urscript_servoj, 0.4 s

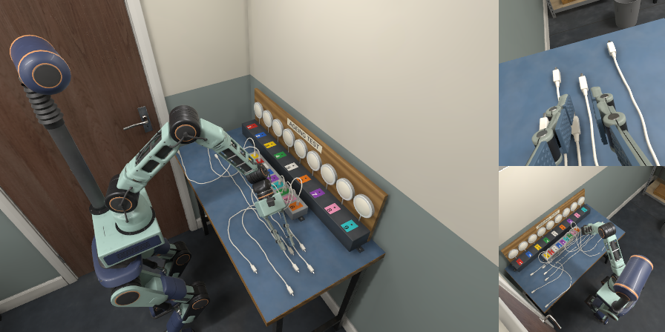R joints 19 41 5 106 -78 51 -44, 499 -339 74, 1 -76 -65, -100 -1 0, 24. Torso joints 303. Base. Camera 117 -855 1024, 32 67 -66, 89 -46 -4
servoj([0.3355, 0.7105, 0.0897, 1.8466, -1.3651, 0.8957, -0.7674])
rq_move(211)
set_torso([0.303])
set_base([0.000, 0.000, 0.0000])

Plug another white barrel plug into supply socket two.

servoj([0.3450, 0.7332, 0.0785, 1.8296, -1.3770, 0.8838, -0.7636])
rq_move(222)
